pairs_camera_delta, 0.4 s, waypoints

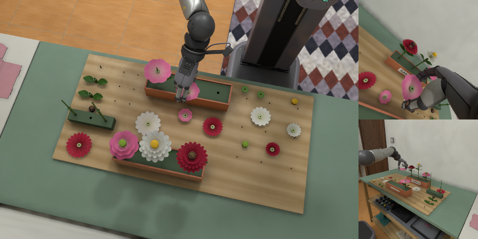R 25 -89 938, 2 34 94, -46 84 -30, 60, tips 12 4 105, 19 76 105, 5 76 105, -9 35 50. Base. Camera 1859, -1 -32 -95

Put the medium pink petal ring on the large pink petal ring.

position x=-84 y=-70 z=+6 rotation rx=+0.3 ry=-0.1 rz=+0.2 grip=-15 thumb thumb_x=+0 thumb_y=+3 thumb_z=+0 index index_x=+1 index_y=-2 index_z=+0 middle middle_x=+0 middle_y=+0 middle_z=+0 ring ring_x=+0 ring_y=+0 ring_z=+0
